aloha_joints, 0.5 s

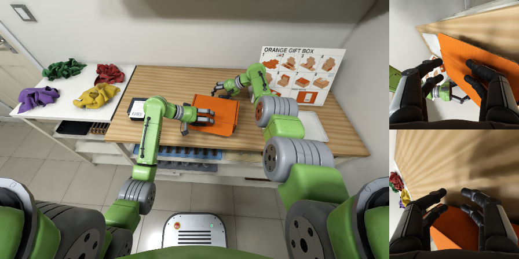R joints 7 66 0 15 65 -86 123, 765 -131 938, 27 59 -76, -32 -69 -65, 27, tips 19 -22 147, 18 21 146, -18 21 147, -18 -21 147. L joints -8 -6 45 76 85 -107 -50, 536 -62 1001, 19 -81 -56, 33 59 -74, 43, tips 18 29 147, 18 -30 146, -18 -30 147, -18 29 147. Torso joints 730. Base. Head 0 56. Camera 106 -1 1564, 56 0 -83, 0 -100 0
[-0.140, -0.100, 0.793, 1.330, 1.479, -1.868, -0.875, 0.34, 0.018, 0.029, 0.147, 0.018, -0.030, 0.146, -0.018, -0.030, 0.147, -0.018, 0.029, 0.147, 0.129, 1.154, 0.002, 0.266, 1.138, -1.495, 2.139, 0.21, 0.019, -0.022, 0.147, 0.018, 0.021, 0.146, -0.018, 0.021, 0.147, -0.018, -0.021, 0.147, 0.730, 0.000, 0.000, 0.000, -0.001, 0.977]

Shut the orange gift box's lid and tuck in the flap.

[-0.148, -0.028, 0.859, 1.231, 1.533, -2.008, -0.689, 0.36, 0.019, 0.031, 0.147, 0.018, -0.029, 0.146, -0.018, -0.030, 0.147, -0.018, 0.030, 0.147, 0.130, 1.149, 0.010, 0.266, 1.139, -1.498, 2.141, 0.21, 0.019, -0.022, 0.147, 0.018, 0.021, 0.146, -0.018, 0.021, 0.147, -0.018, -0.021, 0.147, 0.730, 0.000, 0.000, 0.000, -0.003, 0.977]
